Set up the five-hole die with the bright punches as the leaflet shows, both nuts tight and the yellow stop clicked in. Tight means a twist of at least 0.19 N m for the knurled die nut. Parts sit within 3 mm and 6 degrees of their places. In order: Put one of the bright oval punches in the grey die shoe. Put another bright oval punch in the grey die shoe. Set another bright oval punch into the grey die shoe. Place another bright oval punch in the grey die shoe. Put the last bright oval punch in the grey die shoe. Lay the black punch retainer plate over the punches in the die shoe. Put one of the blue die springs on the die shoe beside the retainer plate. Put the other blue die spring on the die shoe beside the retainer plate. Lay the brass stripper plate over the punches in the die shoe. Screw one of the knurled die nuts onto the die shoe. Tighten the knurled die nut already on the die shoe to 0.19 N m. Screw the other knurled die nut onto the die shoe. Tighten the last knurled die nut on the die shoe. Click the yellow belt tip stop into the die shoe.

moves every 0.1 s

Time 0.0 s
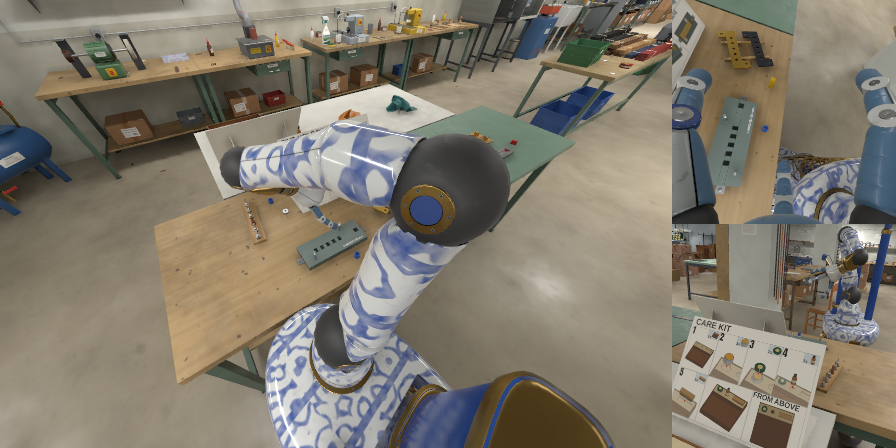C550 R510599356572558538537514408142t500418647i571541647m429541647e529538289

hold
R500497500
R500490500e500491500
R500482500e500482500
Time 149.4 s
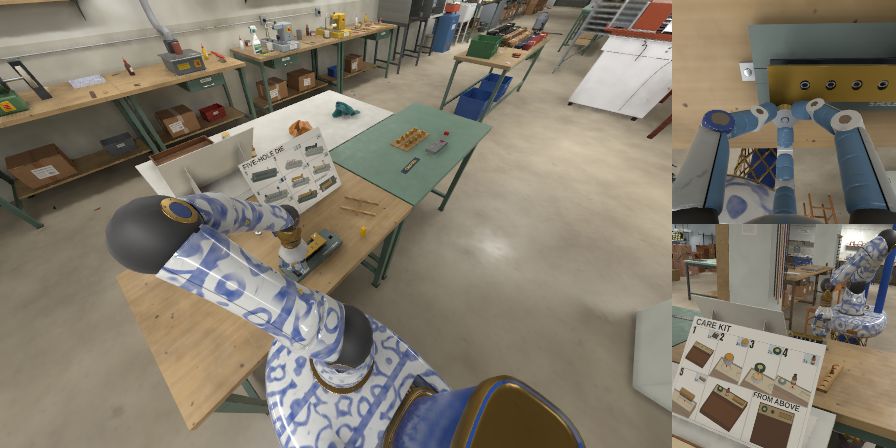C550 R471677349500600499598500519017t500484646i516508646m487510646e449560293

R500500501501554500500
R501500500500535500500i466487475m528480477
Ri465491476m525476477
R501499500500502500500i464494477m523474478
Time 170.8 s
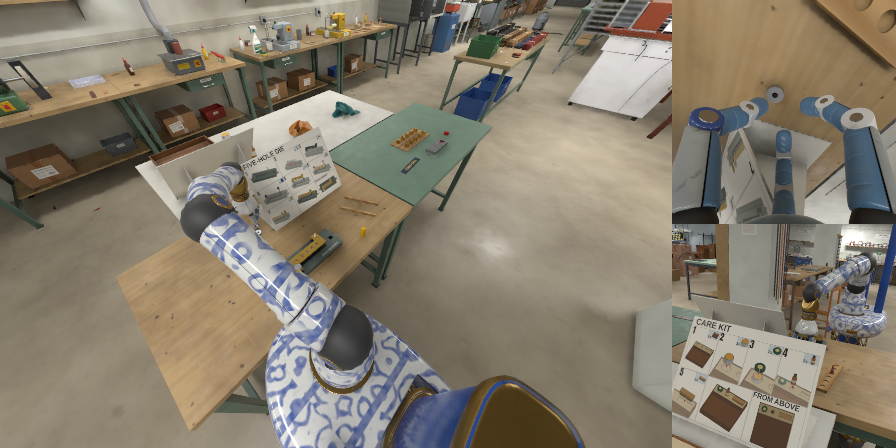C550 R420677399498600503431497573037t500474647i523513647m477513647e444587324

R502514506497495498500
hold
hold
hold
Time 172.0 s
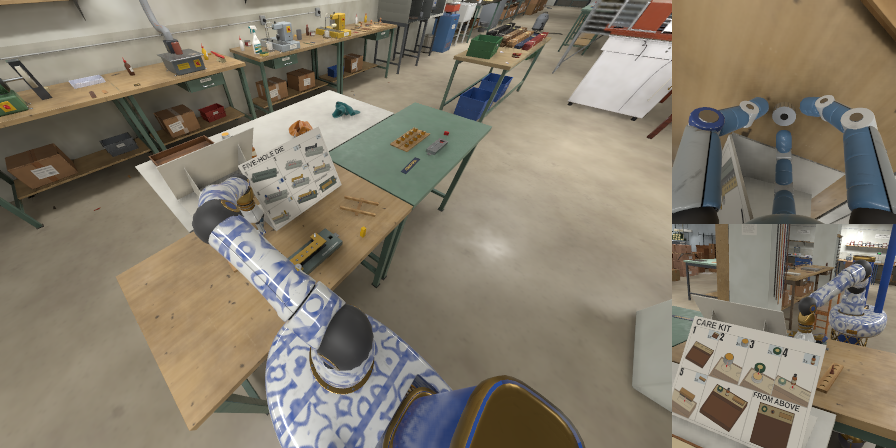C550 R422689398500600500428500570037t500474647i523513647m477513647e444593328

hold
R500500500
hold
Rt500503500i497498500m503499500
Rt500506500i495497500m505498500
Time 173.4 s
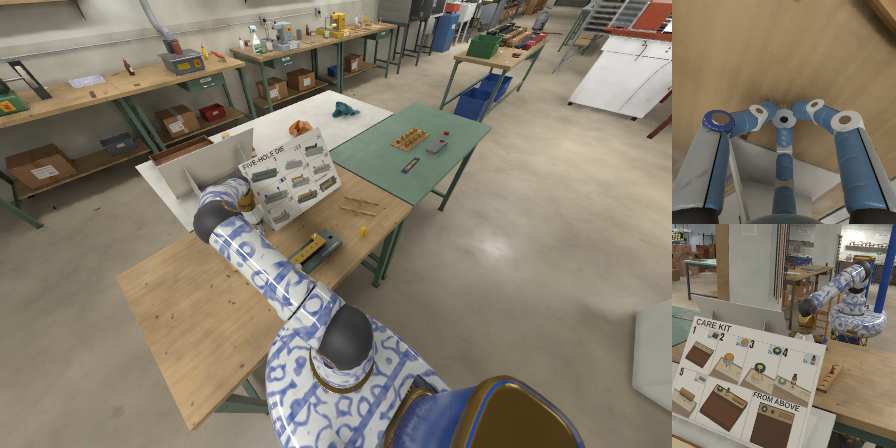C550 R422690398500600500428500570018t500483647i515509647m486509646e444594328

Ri486491492
hold
hold
R500491497502498502500
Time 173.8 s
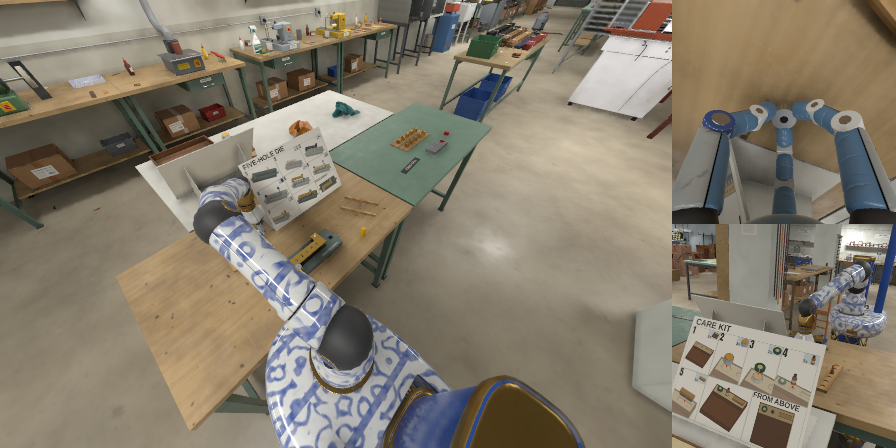C550 R422690398500600500428500570018t500483647i515509647m486509646e444594328

R501481493505494504500
R506473484511487506500
R513471478516480508500e513441465
R522472475517474506500t500513493i485491491m513491492
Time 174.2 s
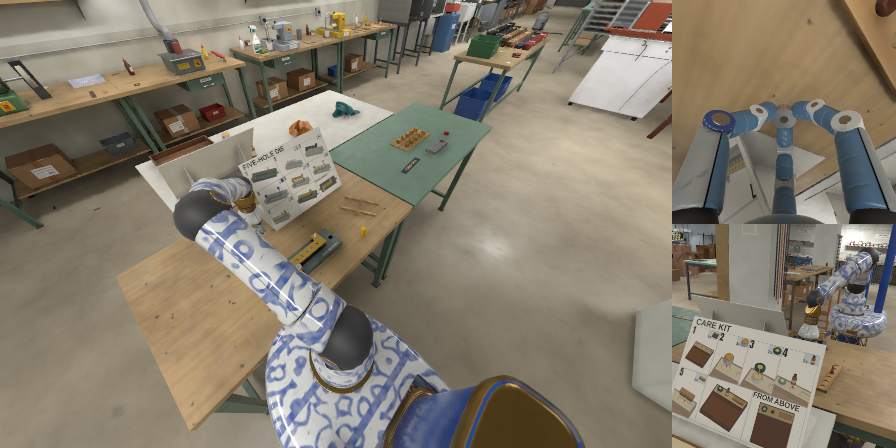C550 R424681393489598514418484555018t500483647i515509647m486509646e447576318

R529474477517471502500t500515493i483490490m515489491
R532478481514468497500t500516492i481488489m516488490
R533481483511467493500t500517492i481488488m518488489
R534485487509466490500
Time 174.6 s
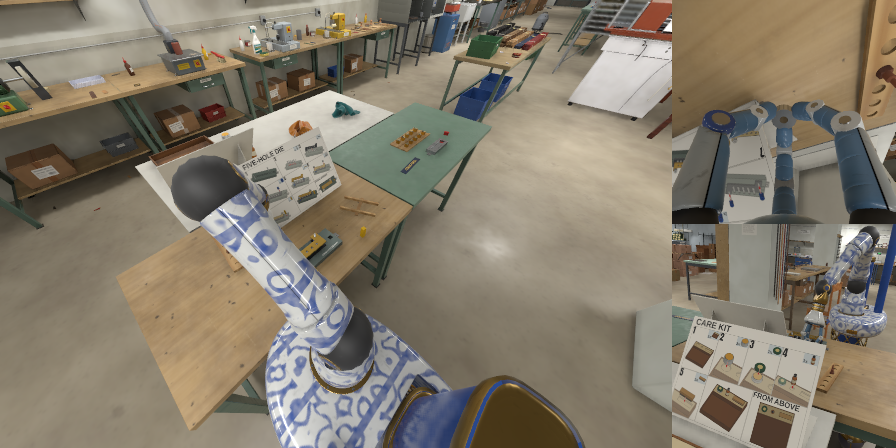C550 R436671385481594527403477510018t500483646i515509646m486509646e463556312

R534487489507466488500
R534489491506466487500
R535490492506466487500
R536491493506467487500e523488494
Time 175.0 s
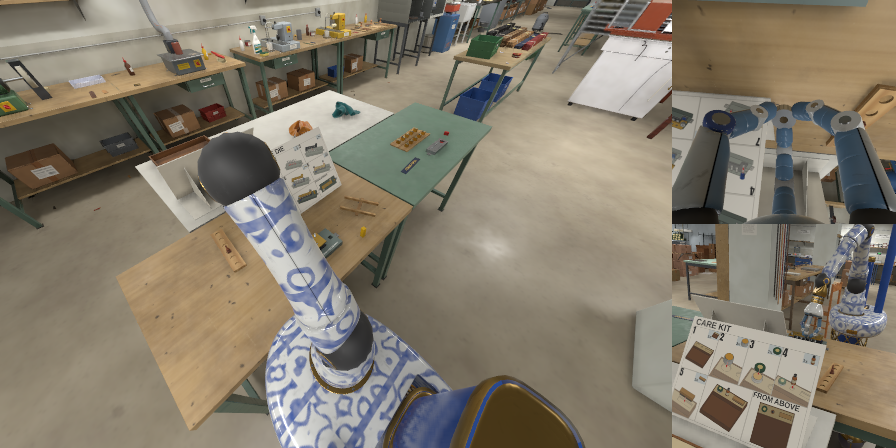C550 R450666381483594529408495461018t500483647i515509646m486509646e476547310

R537492494505467486500
R537494496502467486500
R539495499499467486500
R541498503494467486500
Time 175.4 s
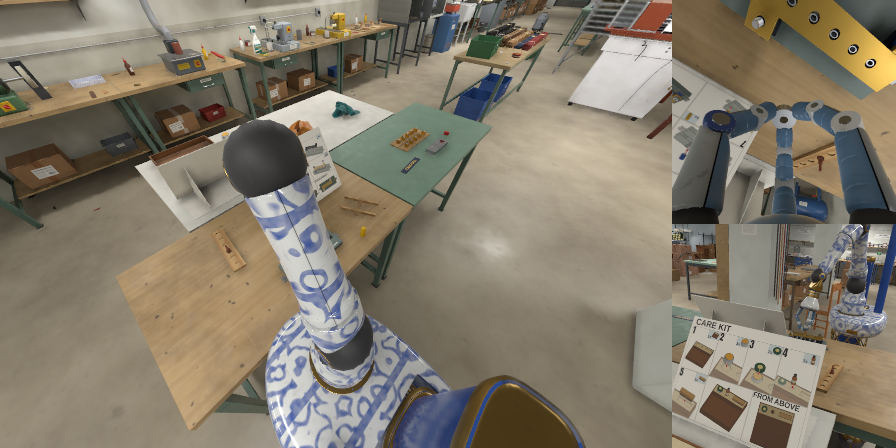C550 R466663379488596526438513423018t500483647i515509646m486509646e485544309

R540501506490469486500t500517491i482487488m517487488
R536507514486473488500
R529512520484478491500e504520541
R518516516488486494500e507519537
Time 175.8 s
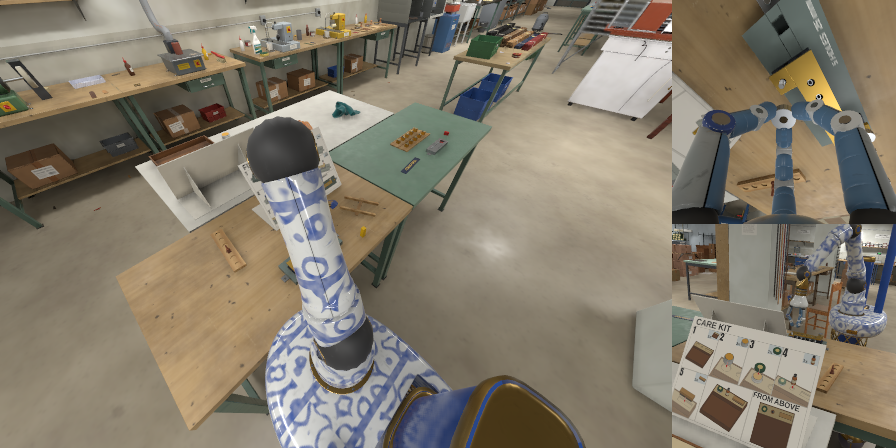C550 R481666384498600505475504403018t500483647i515509646m486508646e488548321

R508517508e507513523
R501511501499499500500t500514493i485489491m514489492
R499504500500500500500t500512494i488490493m511491494
hold
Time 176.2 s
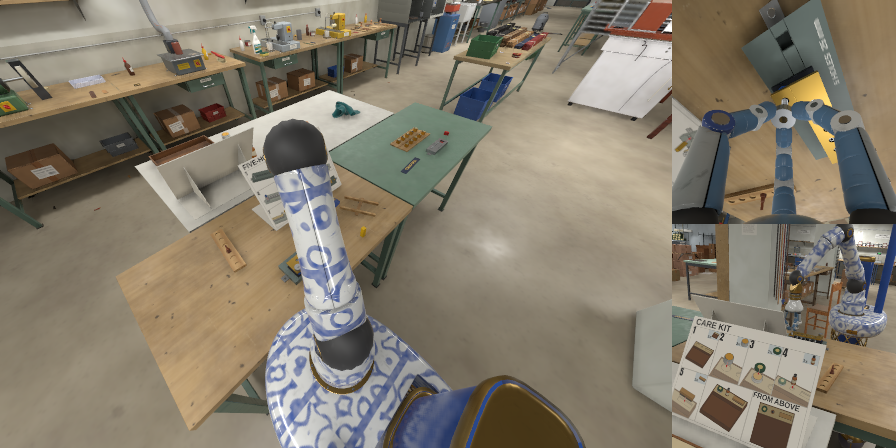C550 R483670386500600500480500402018t500482647i515508646m486508646e489552327

Rt500513494
R500500499i488491493
R501505499
R501510499e503503506
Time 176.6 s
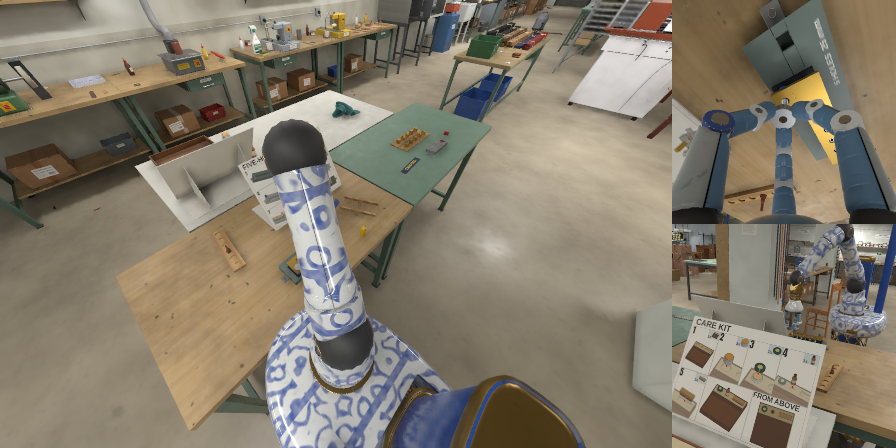C550 R483671386500600500480500402018t500482647i515508646m485508646e489552327

R501512499e505504507
R500510499e505503506
hold
R500502500
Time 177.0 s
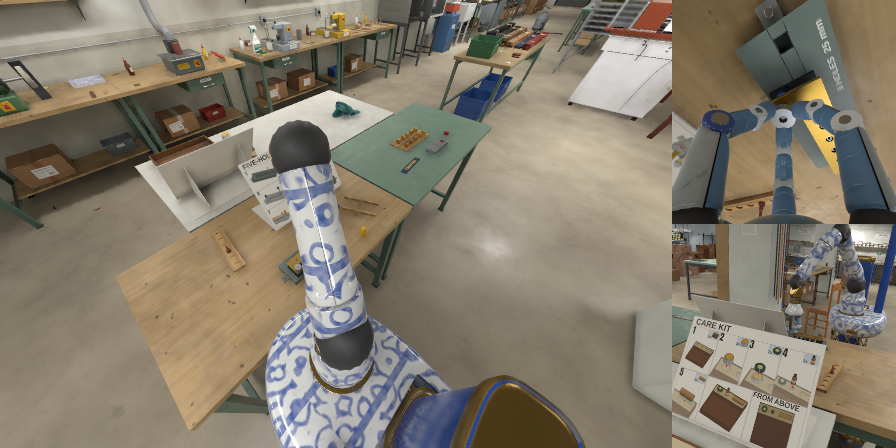C550 R483675385500600500480500402018t500482647i515508646m486508646e491554330

R500500500t500514493i487490492m512490492
hold
R500500500500503500500
R500500500500522500500e500500500
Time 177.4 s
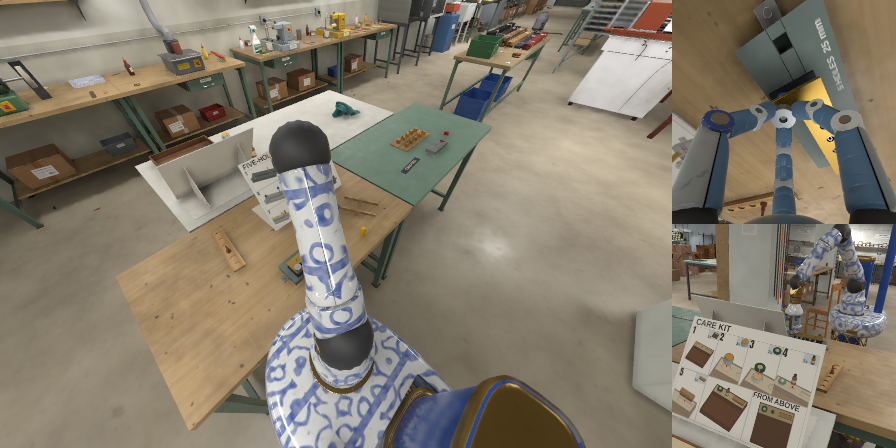C550 R484675385500600500475500403018t500482647i515508646m486508646e491554330

R500500501500542500500
R500500501500552500500
R500500500500554500500t500516492i485489491m514489491
R500500500500554500500t500517491i482488489m515487490
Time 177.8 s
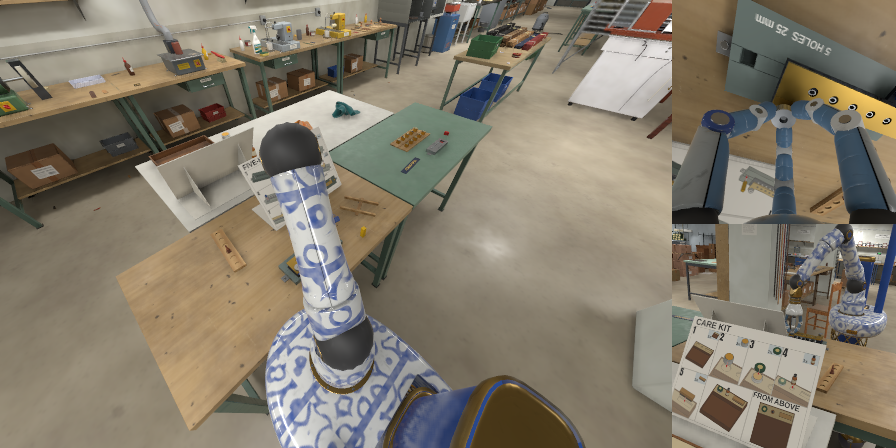C550 R484675386500600500416500445018t500483646i516508646m486508646e487554329

R500500500499555500500t500518491m516487489
R500500500499555500500
R500500500500554500500e481505496
R500500500500554500500
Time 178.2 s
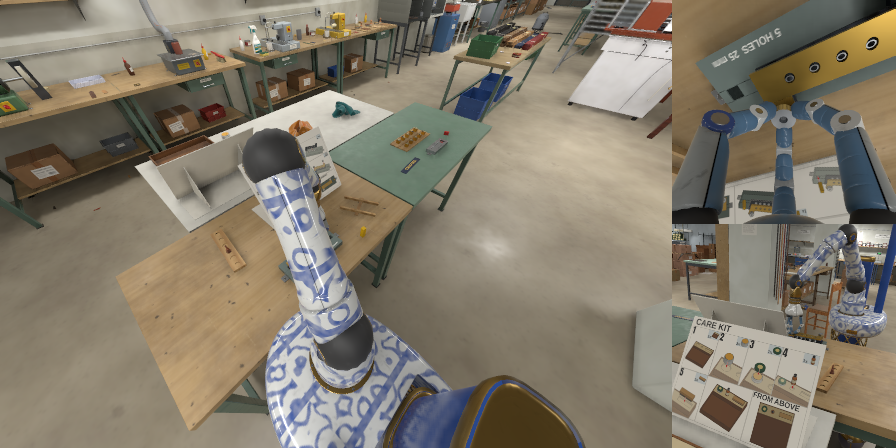C550 R483676386500600500402500520018t500483646i515508646m486508646e480556328

R500500500500554500500
R500500500500555500500
R500500500500555500500
R500500500500554500500e480508496
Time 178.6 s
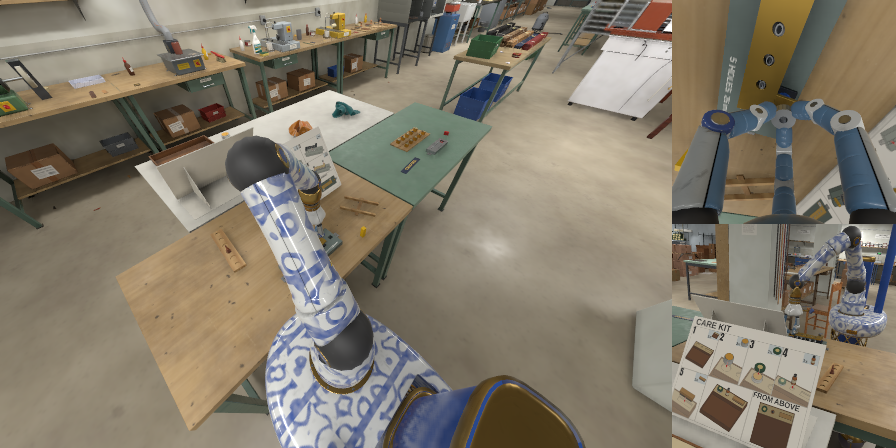C550 R484676386500600500445500584018t500483646i515508646m486508646e474558326

R500500500500554500500
R500500500500554500500
R500500500500554500500
R499500500500554500500m515486489e481512496
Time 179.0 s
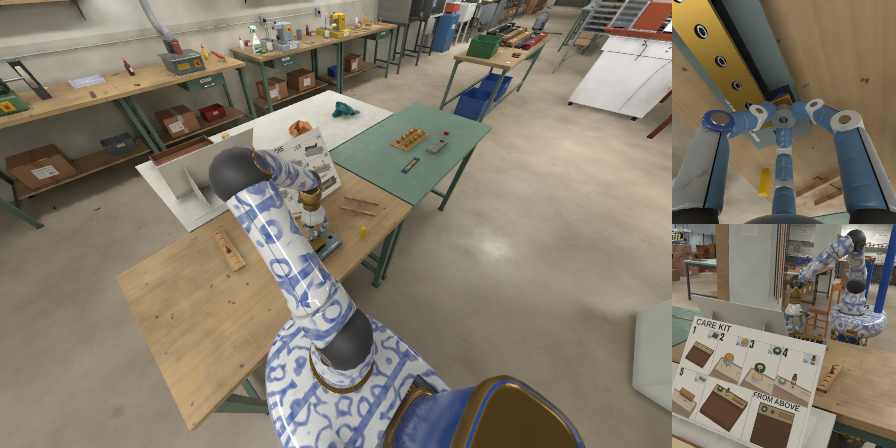C550 R484676386500600500520500598018t500483646i515508646m486508646e466562325

R499500500500555500500
R500500500500555500500
R500500500500554500500
R499500500500554500500e482514496
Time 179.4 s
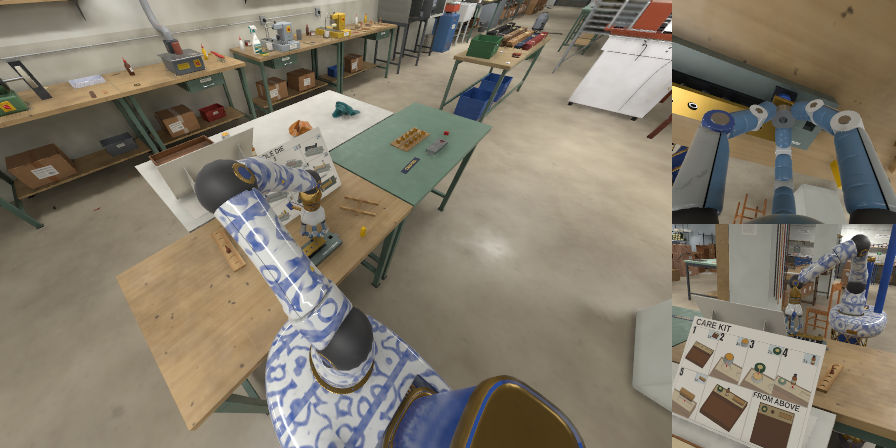C550 R484676386500600500583500555018t500483646i514508646m485508646e459567324

R499500500500555500500
R499500500500555500500
R500500501500554500500e484515497
R500499501500554500500
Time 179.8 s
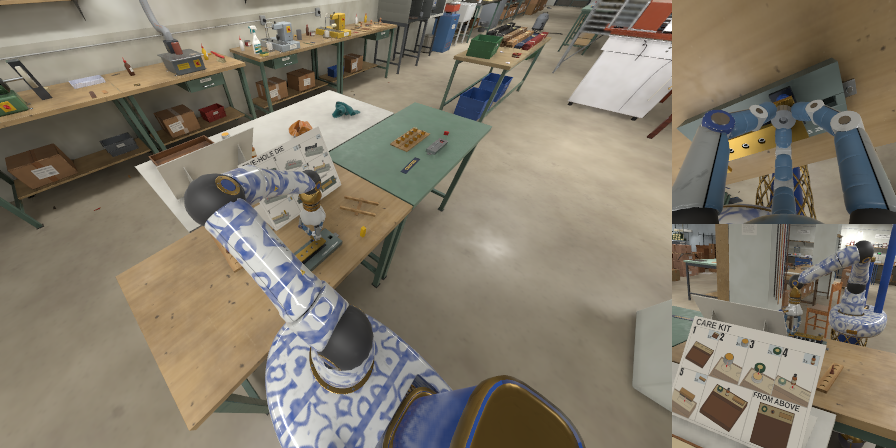C550 R484676386500600500598500480018t500483646i514509646m485508646e452573323

R499499501500555500500
R499500501500555500500e487516497
R500500501500554500500i484486489m517486489
R500499501500554500500
